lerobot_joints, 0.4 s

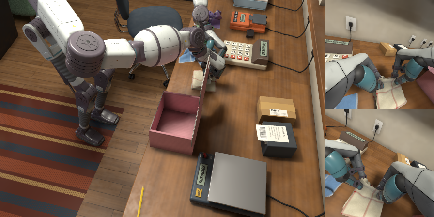R joints 94 32 -93 93 47 -56 65, 776 -8 814, -10 10 -99, 98 18 -8, 0, tips 16 45 153, 27 59 153, 9 56 79. L joints 115 39 -134 99 163 20 0, 756 63 815, 4 -72 -69, -99 -14 8, 0, tips 21 -48 154, 25 -66 155, 9 -56 79. Torso joints 477. Base. Camera 1005 -1024 1743, -28 60 -75, 91 42 0
{"right_j1.pos": 94.2, "right_j2.pos": 32.4, "right_j3.pos": -92.7, "right_j4.pos": 92.8, "right_j5.pos": 46.9, "right_j6.pos": -55.6, "right_j7.pos": 65.2, "right_grip.pos": 0, "right_thumb_x.pos": 16.3, "right_thumb_y.pos": 44.7, "right_thumb_z.pos": 152.9, "right_index_x.pos": 26.6, "right_index_y.pos": 59.3, "right_index_z.pos": 153.4, "right_middle_x.pos": 8.9, "right_middle_y.pos": 56.1, "right_middle_z.pos": 78.7, "left_j1.pos": 114.8, "left_j2.pos": 38.6, "left_j3.pos": -134.4, "left_j4.pos": 99.1, "left_j5.pos": 163.0, "left_j6.pos": 19.6, "left_j7.pos": 0.2, "left_grip.pos": 0, "left_thumb_x.pos": 20.6, "left_thumb_y.pos": -47.8, "left_thumb_z.pos": 154.3, "left_index_x.pos": 24.9, "left_index_y.pos": -65.6, "left_index_z.pos": 155.4, "left_middle_x.pos": 8.9, "left_middle_y.pos": -55.8, "left_middle_z.pos": 78.8, "t1.pos": 477.1, "forward.pos": 0.0, "left.pos": 0.0, "turn_left.pos": 0.0}

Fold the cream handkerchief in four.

{"right_j1.pos": 93.9, "right_j2.pos": 30.6, "right_j3.pos": -93.5, "right_j4.pos": 89.0, "right_j5.pos": 48.8, "right_j6.pos": -54.0, "right_j7.pos": 63.5, "right_grip.pos": 0, "right_thumb_x.pos": 22.5, "right_thumb_y.pos": 56.8, "right_thumb_z.pos": 149.8, "right_index_x.pos": 27.6, "right_index_y.pos": 49.8, "right_index_z.pos": 150.2, "right_middle_x.pos": 9.0, "right_middle_y.pos": 56.1, "right_middle_z.pos": 78.8, "left_j1.pos": 112.4, "left_j2.pos": 38.1, "left_j3.pos": -133.1, "left_j4.pos": 95.4, "left_j5.pos": 162.2, "left_j6.pos": 16.6, "left_j7.pos": 1.1, "left_grip.pos": 0, "left_thumb_x.pos": 22.3, "left_thumb_y.pos": -63.9, "left_thumb_z.pos": 149.2, "left_index_x.pos": 27.3, "left_index_y.pos": -49.3, "left_index_z.pos": 149.5, "left_middle_x.pos": 8.9, "left_middle_y.pos": -55.0, "left_middle_z.pos": 79.5, "t1.pos": 477.1, "forward.pos": 0.0, "left.pos": -0.1, "turn_left.pos": 0.0}
